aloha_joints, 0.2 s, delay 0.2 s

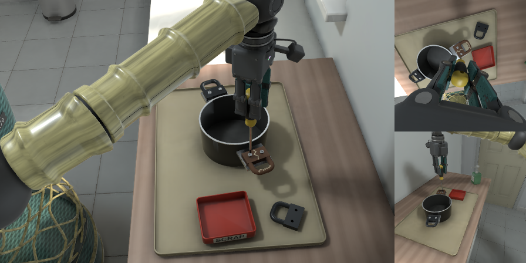R joints 117 25 80 76 113 98 -111, 832 -58 242, 1 -1 -100, -31 -95 0, 27. Torso joints 434. Camera 845 -688 836, -13 67 -73, 99 14 -5
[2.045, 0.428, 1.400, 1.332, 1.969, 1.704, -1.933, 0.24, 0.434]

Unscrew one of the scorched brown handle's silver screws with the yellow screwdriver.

[2.071, 0.418, 1.364, 1.316, 2.000, 1.691, -1.625, 0.16, 0.434]
